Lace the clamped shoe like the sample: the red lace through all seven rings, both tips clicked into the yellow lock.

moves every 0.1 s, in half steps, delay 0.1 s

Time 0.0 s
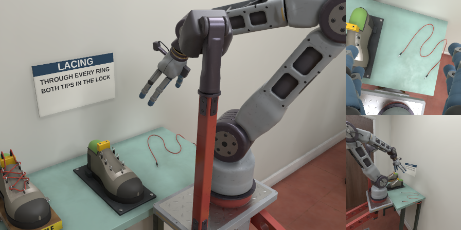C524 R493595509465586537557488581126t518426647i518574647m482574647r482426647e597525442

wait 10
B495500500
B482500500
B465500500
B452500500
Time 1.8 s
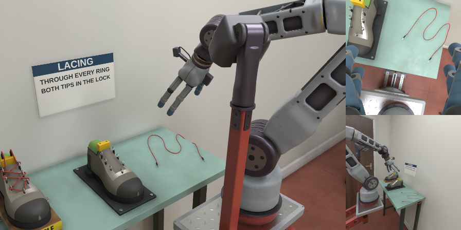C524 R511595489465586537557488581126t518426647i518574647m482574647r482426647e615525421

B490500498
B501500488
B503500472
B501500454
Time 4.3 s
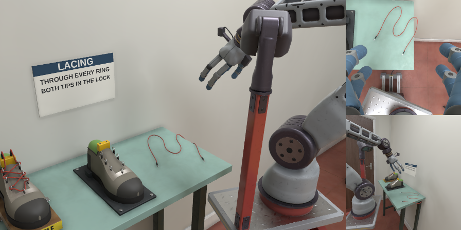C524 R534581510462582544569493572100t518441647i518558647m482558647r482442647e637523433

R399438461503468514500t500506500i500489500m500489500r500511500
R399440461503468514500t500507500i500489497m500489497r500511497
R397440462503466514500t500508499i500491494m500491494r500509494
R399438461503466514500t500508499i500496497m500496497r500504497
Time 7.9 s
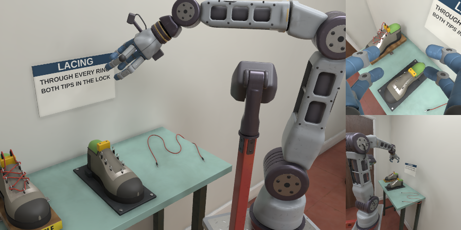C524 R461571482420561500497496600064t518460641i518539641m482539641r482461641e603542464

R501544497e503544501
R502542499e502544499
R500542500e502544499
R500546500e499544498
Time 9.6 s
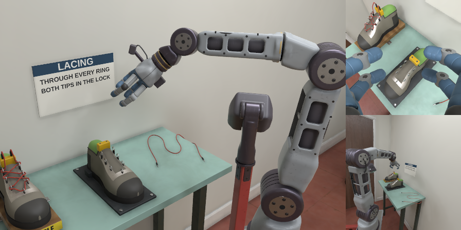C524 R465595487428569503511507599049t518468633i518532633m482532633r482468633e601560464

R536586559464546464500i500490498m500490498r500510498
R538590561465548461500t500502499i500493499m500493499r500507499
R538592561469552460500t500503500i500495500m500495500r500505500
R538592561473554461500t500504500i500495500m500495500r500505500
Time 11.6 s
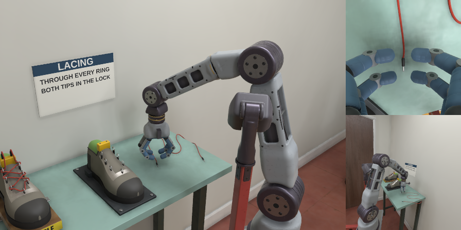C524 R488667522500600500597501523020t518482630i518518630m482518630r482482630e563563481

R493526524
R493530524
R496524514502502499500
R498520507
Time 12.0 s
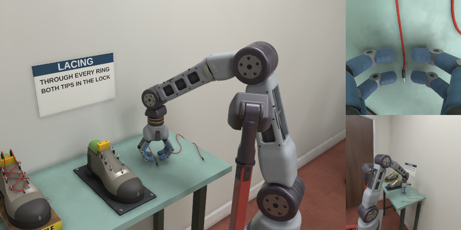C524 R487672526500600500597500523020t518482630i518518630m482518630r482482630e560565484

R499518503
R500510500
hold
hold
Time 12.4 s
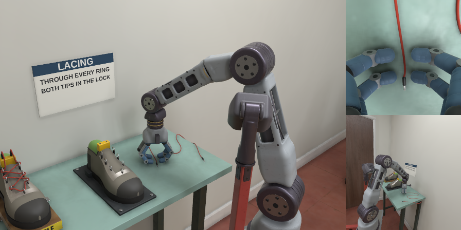C524 R487674526500600500597500522020t518482630i518518630m482518630r482482630e559565485

hold
R500502500
R500504500
R500504500
R500504500
Rr500500501
Rm500500501
Rt500502501i500499501m500499501r500501501
R502502499t500505500i500495500m500496500r500504500
R501500497m500495500r500505500
R501500496t500504500i500495500m500495500r500505500
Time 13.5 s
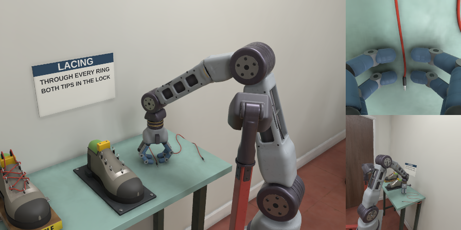C524 R487674526500600500597500522014t518485630i518516630m482516630r482484630e559565485

R501502496t500503500i500495500m500495500r500504500
R501502497t500503500i500495500m500495500r500504500
Rt500503500i500495500m500495500r500504500
Rt500503500i500495500m500496500r500504500
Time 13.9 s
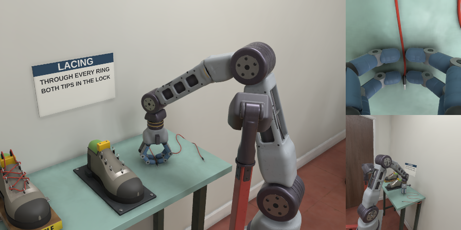C524 R487674525500600500597500522004t518489630i518510630m482510630r482490630e559565484

Rt500504500i500495500m500496500r500504500
Rt500504500m500500501r500500501
Rt500504500i500495500m500501500
Rt500505500i500495500r500499500
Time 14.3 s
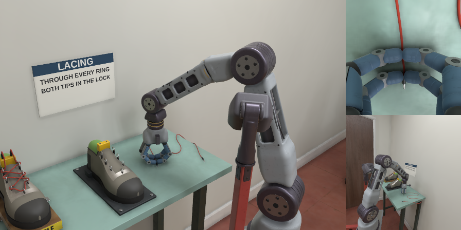C524 R487674525500600500597500522000t518493631i518506631m482508631r482492631e559565484

Rt500500499i500499500m500499500r500501500
Rt500504497i500493496m500493497r500507497
Rt500505496i500492494m500492496r500508496
Rt500505497i500493496m500494497r500506497
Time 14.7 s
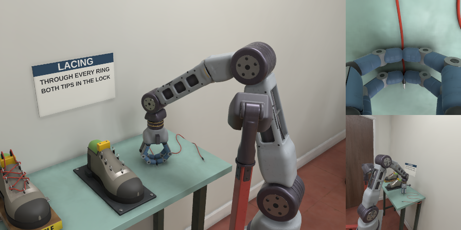C524 R487674525500600501597500522000t518493631i518506631m482508630r482492631e559565484

Ri500492495m500493496r500507496
Rt500506497m500492496r500508496
Rt500506496i500491494m500491495r500509495
Rt500507496i500490494
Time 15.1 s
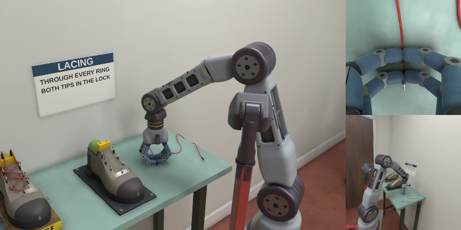C524 R487674525500600501597500522000t518493631i518506631m482508630r482492631e559565484

Rt500507495i500489493m500490494r500510494
Rt500508495i500488493m500489494r500511494
R500498500i500487492m500488493r500512493
R500492500t500509494i500487491r500512492
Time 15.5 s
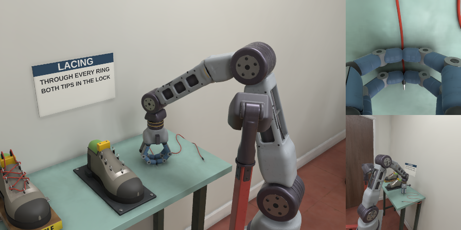C524 R487674525500600501597500522000t518493631i518506631m482507631r482492631e559565484

R500486500i500486491m500487492r500513492
R500480500
R500478500t500508495i500488493m500489494r500511494
R500478500
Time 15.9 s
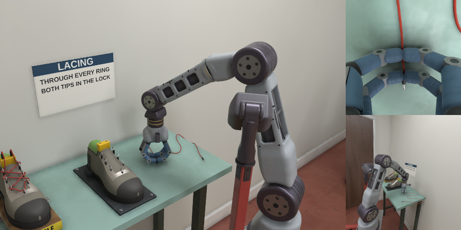C524 R487671525500600500597500522000t518493631i518505631m482507631r482492631e560564483

R500484500
Ri500488492r500511493
hold
hold
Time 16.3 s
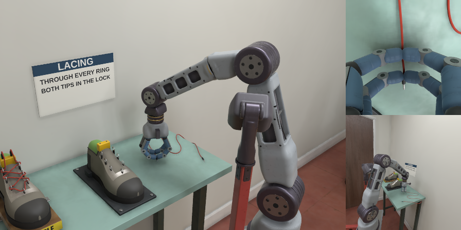C524 R487668525500600500597500522000t518493631i518505631m482507631r482492631e561564483

R499480498501492502500
R500460494504480505500
R501454485510464509500
R502464480515448514500
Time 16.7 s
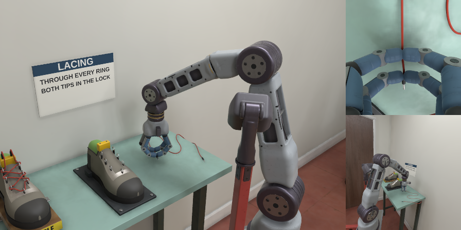C524 R487663524497600502595502531000t518493631i518505631m482507631r482492631e566562480

R502474476518436515500
R501478474519432517500t500509494i500487491m500488492r500512492
R501480474521432516500t500510493i500485490m500486491r500514491
R501480474522432515500t500512492i500483488m500484489r500516489
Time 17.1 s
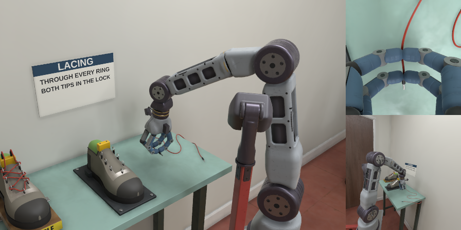C524 R487658520483598511572505569000t518493631i518505631m482507631r482492631e577560473

R501482472524430515500t500513490i500481486m500482487r500518487
R501482474528432513500t500514489i500479484m500480485r500520485
R501480474532434512500t500515488i500477482m500478484r500522484
R501482474534434511500
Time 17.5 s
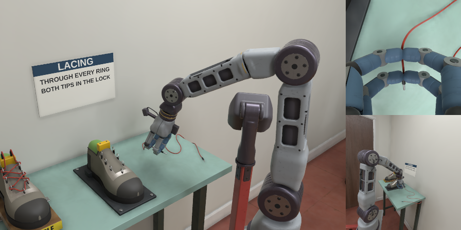C524 R487654515467593517532494595000t518494631i518505631m482507631r482492631e588559467

R501482474536436511500
R501482474537436508500
R501484474539438503500
R500486477539438497500
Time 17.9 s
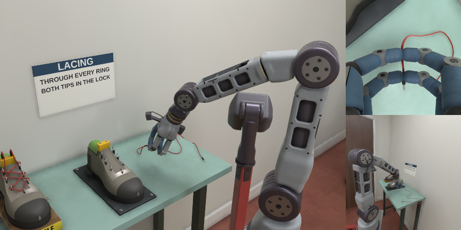C524 R487650509452585522489469595000t518494631i518505631m482507631r482492631e598559463

R501488478539438490500
R500488481540440486500
R500490481542442481500
R498492484543444476500
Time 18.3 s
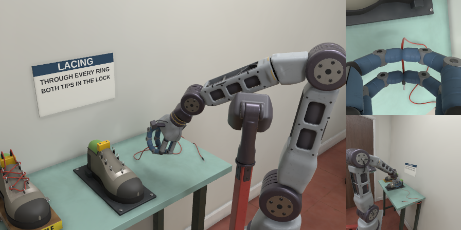C524 R487647505448582524450448569000t518494631i518505631m482507631r482492631e602560463

R497492484543446472500
R497494486542446468500
R497494486541448466500
R499496485539448467500
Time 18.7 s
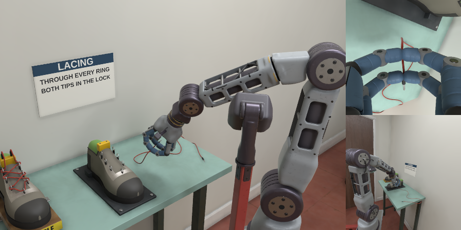C524 R487646502455584531420447527000t518494631i518505631m482507631r482492631e601560464

R498496484539446467500
R498496484537446466500
R497494486535446462500
R497494486533448461500t500514490i500479485m500480486r500520486
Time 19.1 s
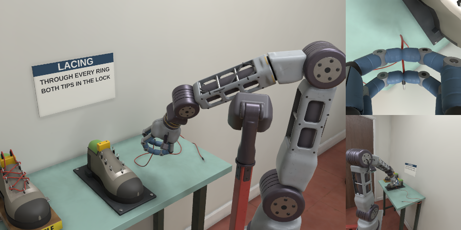C524 R487645499462584538408467481000t518494631i518505631m482507631r482492631e598559466

R497494486533448461500t500515489i500478484m500479485r500521485
R498496484530446460500t500516488i500477482m500478484r500522484
R499494485530446458500
R499496485529446456500
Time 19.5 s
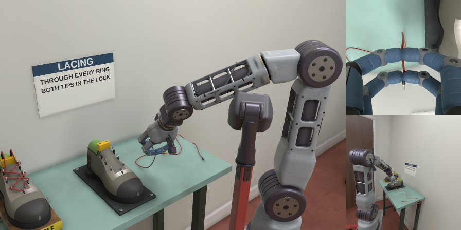C524 R487644496471585544418501443000t518494632i518505632m482507631r482492631e593559467

R497496486527446456500
R497496484524448455500
R497496486524448453500
R497494486521446452500
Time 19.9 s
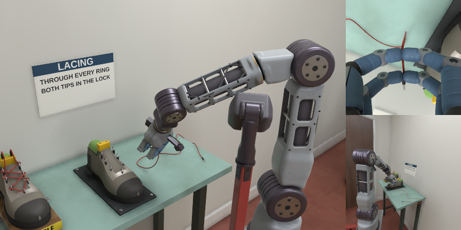C524 R486643494479584551450535421000t519494632i518505632m482507631r482492631e587559467

R499496485519448453500
R498496484519448451500
R497496484518448449500
R494498483518448449500t500514489i500479484m500480485r500521485
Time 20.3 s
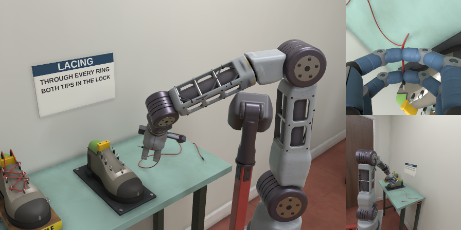C524 R486642491488582556497556417000t519494632i518505632m482507631r482492631e581559466

R490502482516452450500t500516488i500477482m500478484r500523484
R484506478516454454500
R477514476513464464500
R481512481508480480500m500478483r500523483
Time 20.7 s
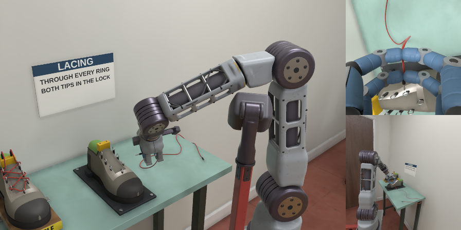C524 R484642487495578562543558431000t519494632i518505632m482507631r482493631e573560464

R489508493t500513491i500481487m500482488r500518488
Rt500509494i500487491m500488492r500512492
Rt500508494i500487492m500488493r500512493
R500500500
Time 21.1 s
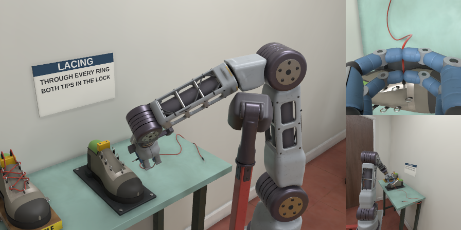C524 R482644485496577564550557434000t519494632i518505632m482507631r482493631e570561463

hold
R503500503 B500500502
R505500509 B500500504
R509500514499502498500 B500500508
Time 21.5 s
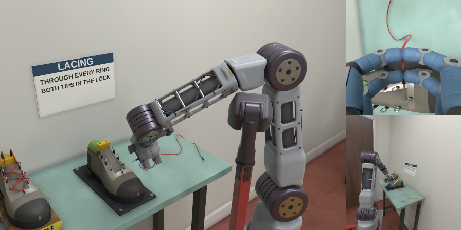C524 R482644485496577563550557434000t519494632i518505632m482507631r482493632e571561463

R513500519499504498500 B500500510
R519500525500506500500 B500500514
R521500531500508500500 B500500516
R525500534500508500500 B500500519
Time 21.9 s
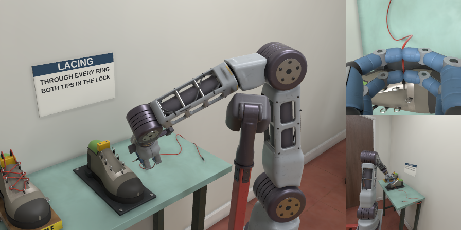C524 R482644485496577563550556434000t519494632i518505632m482507631r482493632e570560463

R525500536500508500500 B500500520
R529500541500508500500 B500500522
R530500542500510500500 B500500523
R532498544500510500500 B500500524
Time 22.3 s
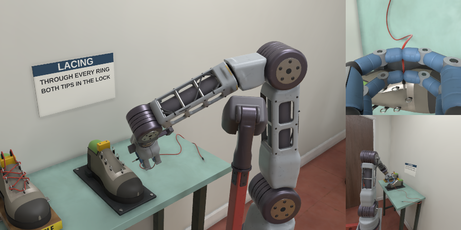C524 R482644486496578563550556434000t519494632i518505632m482507631r482493632e570560462

R532500542502510499500 B500500524
R530500542502510499500 B500500524
R530500542500510500500 B500500524
R530500542500508500500 B500500523
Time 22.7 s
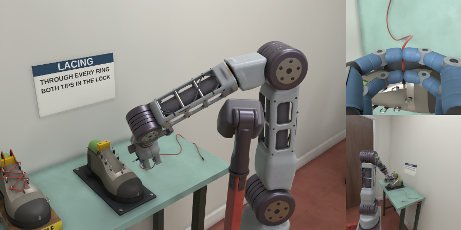C524 R482644485496577563550556434000t519494632i518505632m482507631r482493632e570559460

R529500539500508500500 B500500522
R525500536500508500500 B500500520
R521500531500508500500 B500500518
R520500527500506500500 B500500515
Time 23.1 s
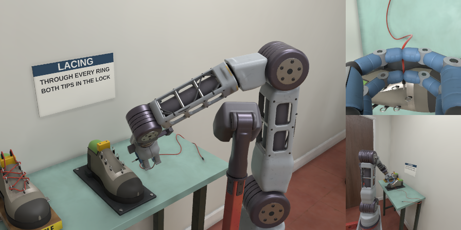C524 R482644485496577563550556434000t519494632i518505632m482507631r482493632e570559459

R516500522502504499500 B500500513
R512498517500504500500 B500500510
R508500512 B500500507
R505500507500502500500
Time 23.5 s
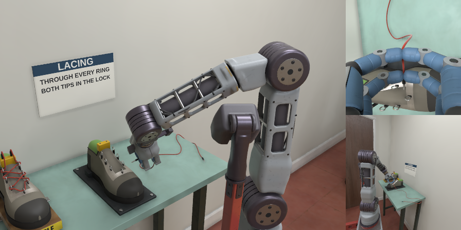C524 R482644485496578563550556434000t519494632i518505632m482507631r482493632e570559458

R500500506 B499500501
R497500510 B496499500
R492500513 B493499500
R486500515 B490499500
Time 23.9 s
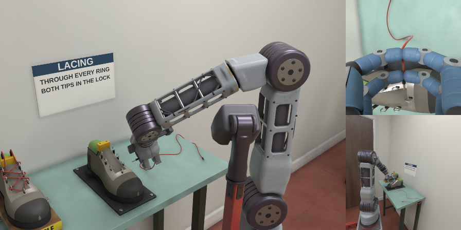C524 R482644486496577563550556434000t519494632i518505632m482507631r482493632e571559457

R481500517 B488498500
R481500519 B486498500
R484500521 B486498500
R485500518 B487498501
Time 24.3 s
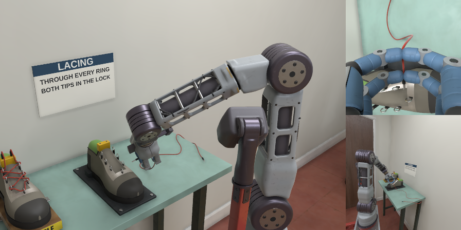C524 R482644485496577563550556434000t519494632i518505632m482507631r482493632e571559452

R488500515 B490499500
R490500508 B493500500
R496500506
hold
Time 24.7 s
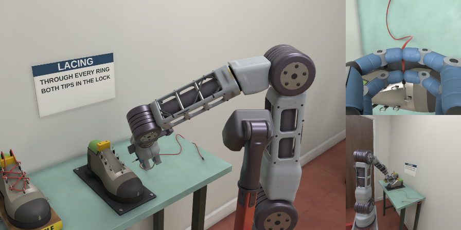C524 R482644485496577563550556434000t519494632i518505632m482507631r482493632e571559450

hold
hold
hold
R490508495499498498500
R480518492
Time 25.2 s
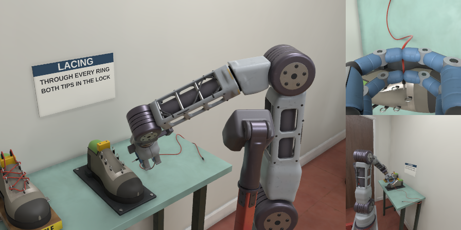C524 R481644485496577563551556434000t519494632i518505632m482507631r482493632e570559450

R474522492501496496500
R478518493
R485510495
hold
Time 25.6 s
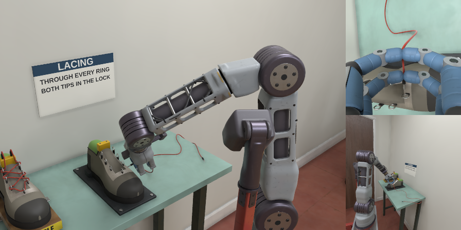C524 R477648483497577563553555436000t519494632i518505632m482507631r482493632e564560450

hold
hold
R492504494500498500500
R484508491
R479508488
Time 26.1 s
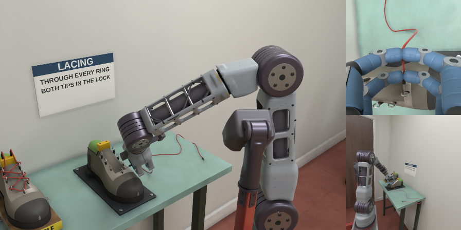C524 R475649482496577563553555436000t519494632i518505632m482507631r482493632e563560449

R481506490
R485506493
R487506494498500501500
R492504496
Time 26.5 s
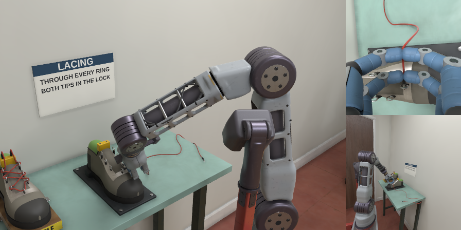C524 R472650481496577563553555436000t519494632i518505632m482507631r482493632e559560449

R495502498
R499500498
R499498498498498501500
R501496497495496504500
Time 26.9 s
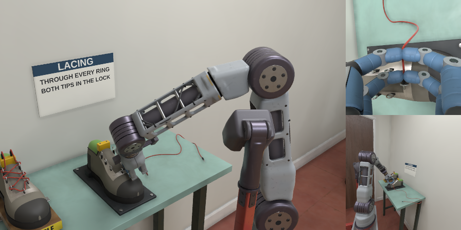C524 R471650480495578562553555436000t519494632i518505632m482507631r482493632e559560449

R502498499494494506500
R500502500489490512500
R497506503483484519500
R497510503477478525500t500509493i500486490m500487491r500513491
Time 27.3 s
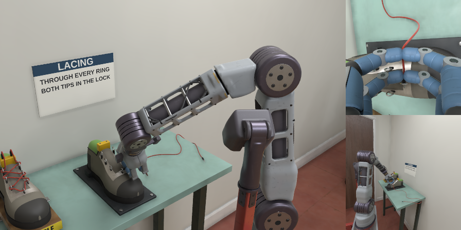C524 R471651480485582556554554435000t519494632i518505632m482507632r482492632e566560450

R495512504475474530500t500511492i500484489m500485489r500515489
R494512502474476528500t500512491i500482487m500483488r500518488
R494510502477478525500t500514490i500480485m500481486r500520486
R494508500480480522500t500515488i500478483m500479484r500521484
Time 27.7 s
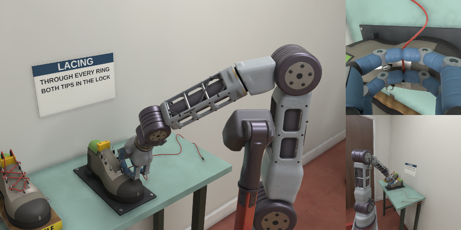C524 R469653480461584537554554435000t519494632i518505632m482507631r482492632e578559450

R498506501485484518500t500516487i500476481m500477482r500523482
R498502501491492512500t500515488i500478483m500479484r500521484
Rt500512492i500483488m500484489r500517489
Rt500512491i500482487m500483488r500518488
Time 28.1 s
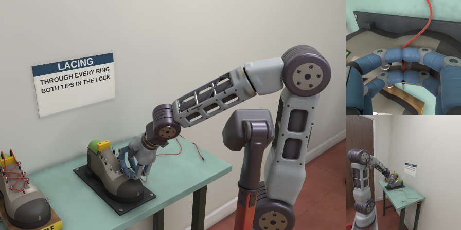C524 R468654480451583529553554435000t519494632i518505632m482507632r482492632e582559450

Rt500511492i500484489m500485490r500516490
Rt500509494i500487491m500487492r500513492
Rt500505495i500492494m500492494r500508494
Rt500497497i500502497m500501497r500500497
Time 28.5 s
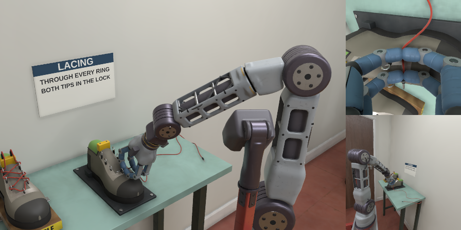C524 R468653480451583529553554435000t519494632i518505632m482507632r482492632e582559450

Rt500492499i500509499m500507499r500494499
Rt500492499i500510499m500508499r500493499
Rt500494501i500508501r500493501
Rt500498500r500497500
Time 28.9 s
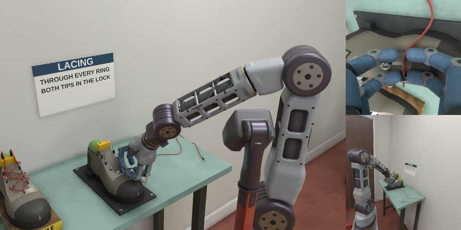C524 R468653480451583529553554435013t519485630i518514630m482514630r482486631e582559450

hold
hold
Rm500500501
R502500499
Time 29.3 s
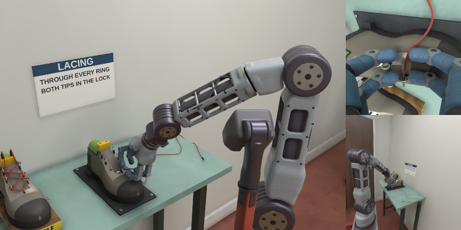C524 R468653480451583529553554435014t519485630i518515631m482515630r482485630e582559450

R503494497
R504488492499500498500
R500484489502506493500
R497486486504512486500
